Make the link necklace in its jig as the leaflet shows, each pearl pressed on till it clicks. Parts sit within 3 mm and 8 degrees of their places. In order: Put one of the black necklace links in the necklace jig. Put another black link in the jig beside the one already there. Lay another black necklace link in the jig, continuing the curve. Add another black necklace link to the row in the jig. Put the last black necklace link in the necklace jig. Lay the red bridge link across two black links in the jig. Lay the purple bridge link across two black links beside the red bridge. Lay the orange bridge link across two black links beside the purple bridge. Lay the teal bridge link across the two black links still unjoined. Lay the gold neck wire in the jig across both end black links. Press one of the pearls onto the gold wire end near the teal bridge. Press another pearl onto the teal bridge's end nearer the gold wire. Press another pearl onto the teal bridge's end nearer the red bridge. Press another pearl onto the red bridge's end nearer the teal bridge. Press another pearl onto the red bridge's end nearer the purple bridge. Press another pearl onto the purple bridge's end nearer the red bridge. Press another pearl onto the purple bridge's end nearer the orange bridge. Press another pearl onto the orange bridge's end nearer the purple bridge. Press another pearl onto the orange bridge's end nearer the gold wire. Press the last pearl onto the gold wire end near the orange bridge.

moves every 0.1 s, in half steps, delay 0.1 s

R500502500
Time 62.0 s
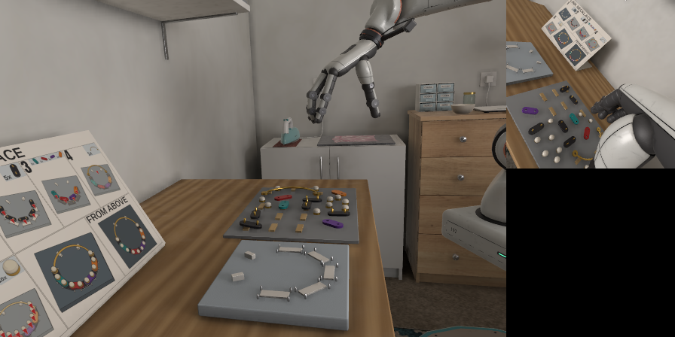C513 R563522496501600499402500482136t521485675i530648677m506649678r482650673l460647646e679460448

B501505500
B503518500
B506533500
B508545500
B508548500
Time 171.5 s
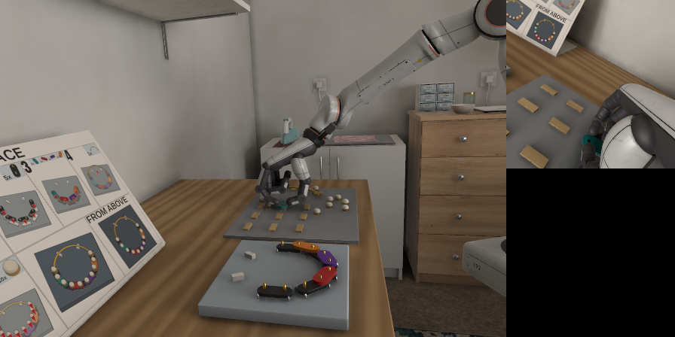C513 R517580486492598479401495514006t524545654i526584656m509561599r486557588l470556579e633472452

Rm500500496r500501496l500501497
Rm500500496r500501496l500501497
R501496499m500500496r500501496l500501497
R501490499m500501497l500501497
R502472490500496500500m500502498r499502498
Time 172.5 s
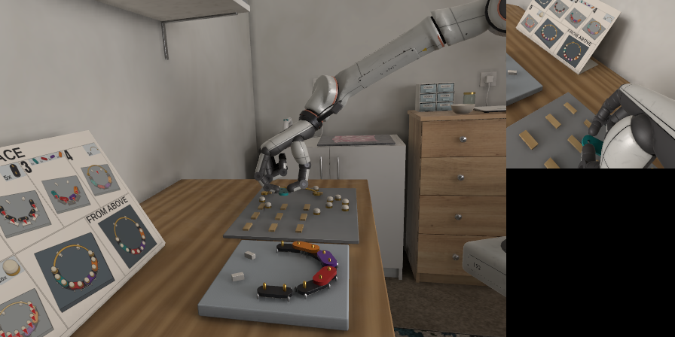C513 R517567472498598479401496489007t524545655i526584656m509564589r486560580l469560572e636471449

R498498368497434497500
R498502365496432498500
R498504368496432498500
R499504367497432497500
R499504370497434497500
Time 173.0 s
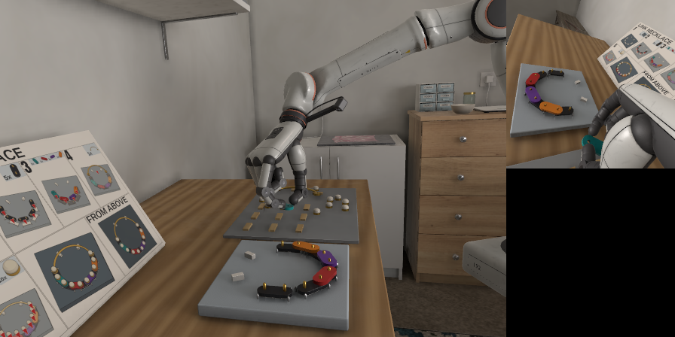C513 R516566437511598483425497433007t524545655i526584656m509564589r486560580l469560572e626474447

R499502364496432498500
R499502364496432498500
R499502364497434497500
R499504367497434497500
R501506368497434497500
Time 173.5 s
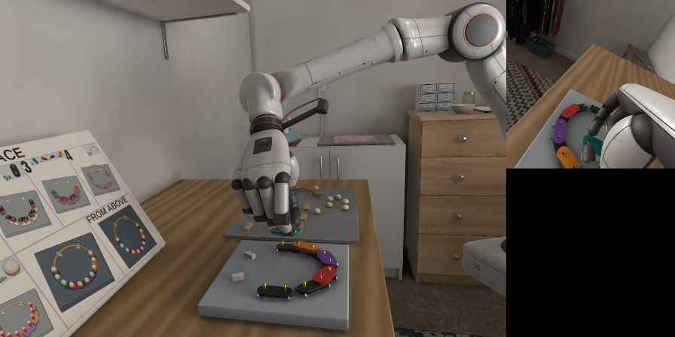C513 R516565402521598493478498402007t524545655i526583656m509564589r486560580l469560572e608483440

R501514381497440497500
R502526400497450497500
R502530435499468499500
R503524468499486499500
R502512490497496500500
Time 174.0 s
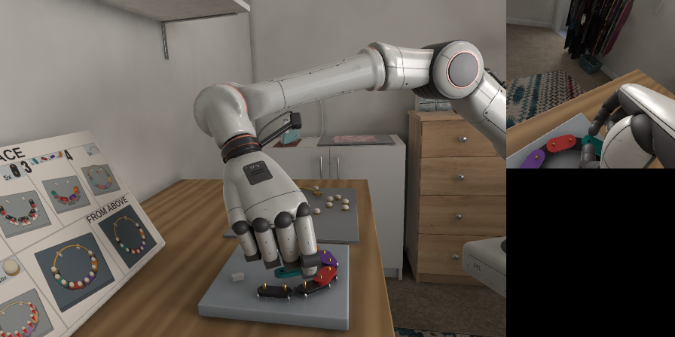C513 R516570378523597503523498403007t524545655i526583656m509564589r486560580l469560572e590500426

hold
R501502501
hold
hold
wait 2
R503500503
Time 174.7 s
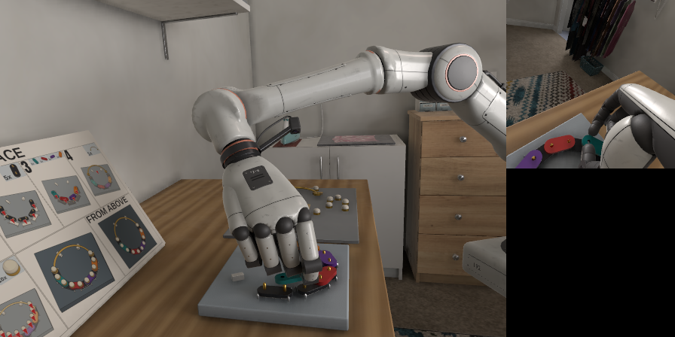C513 R515571377523597502523497403007t524545655i526583656m509564589r486560580l469560572e589501425

hold
hold
R501502501
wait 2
R504504502501502499500
R506508500500504497500
R506508500
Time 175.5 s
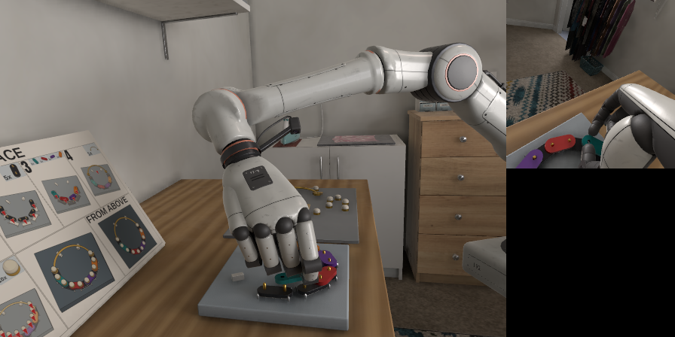C513 R516571377523597502523497403007t524545655i526583656m509564589r486560580l469560572e589501425

R504508502501502499500
R503508500t502508497i501494498r500501499
R503510500
R501510501
R501512501499500501500
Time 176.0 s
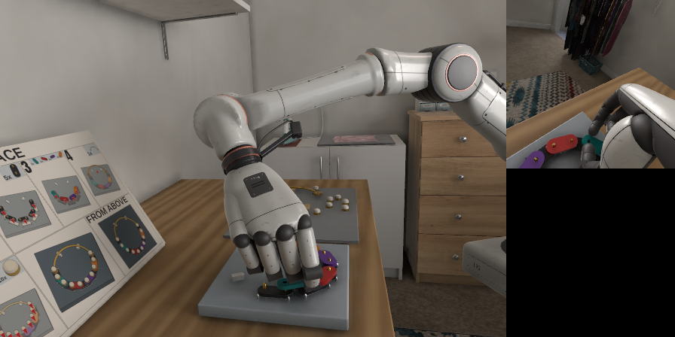C513 R516573377525597503521497402007t524546655i525584657m509564589r486561579l469560572e589501425

R501512501
R503508503
hold
hold
Rt501506498i501494498
